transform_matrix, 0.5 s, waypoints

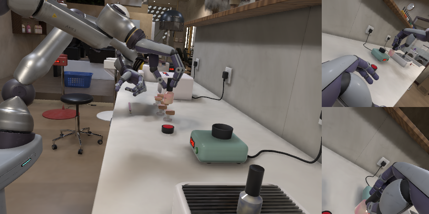R 598 135 182, 32 1 -95, 95 4 32, 14, tips 17 35 136, 24 65 137, 5 64 138, -13 61 134. L 403 337 102, -14 -88 -45, -99 16 0, 60, tips 16 -13 137, 26 -90 138, 5 -90 137, -11 -31 88. Camera 679 -611 303, -13 96 -26, 98 16 8
right matrix: -0.044 0.946 0.321 0.598 0.999 0.045 0.007 0.135 -0.008 0.321 -0.947 0.182; gripper: 0.014; thumb: 0.017 0.035 0.136; index: 0.024 0.065 0.137; middle: 0.005 0.064 0.138; ring: -0.013 0.061 0.134
left matrix: -0.073 -0.987 -0.141 0.403 -0.441 0.158 -0.883 0.337 0.894 -0.002 -0.447 0.102; gripper: 0.060; thumb: 0.016 -0.013 0.137; index: 0.026 -0.090 0.138; middle: 0.005 -0.090 0.137; ring: -0.011 -0.031 0.088

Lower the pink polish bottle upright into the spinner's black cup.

right matrix: -0.176 0.927 0.330 0.721 0.984 0.166 0.059 0.061 0.000 0.335 -0.942 0.173; gripper: 0.000; thumb: 0.018 0.046 0.134; index: 0.023 0.060 0.136; middle: 0.005 0.060 0.136; ring: -0.012 0.061 0.134
left matrix: -0.073 -0.987 -0.143 0.403 -0.440 0.161 -0.884 0.337 0.895 -0.002 -0.446 0.103; gripper: 0.061; middle: 0.005 -0.091 0.138
